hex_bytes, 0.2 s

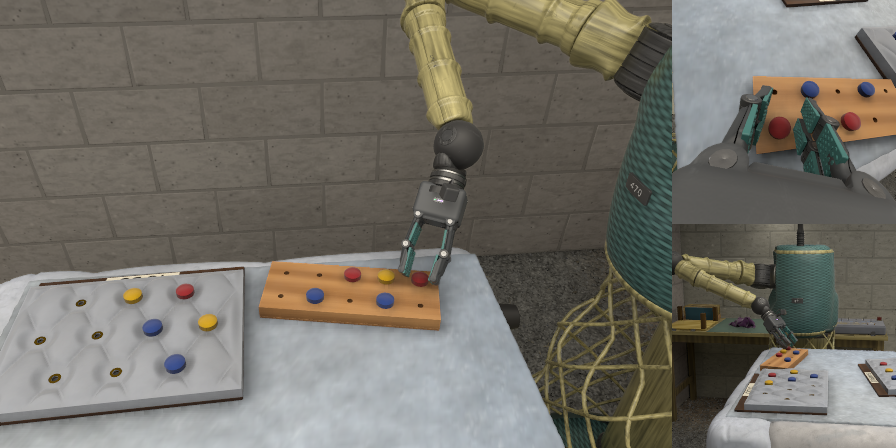R 145 620 706, -31 67 -68, -91 0 42, 40. Camera 681, 0 60 80, 100 0 0

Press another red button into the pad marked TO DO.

7F480880C800800800A3F
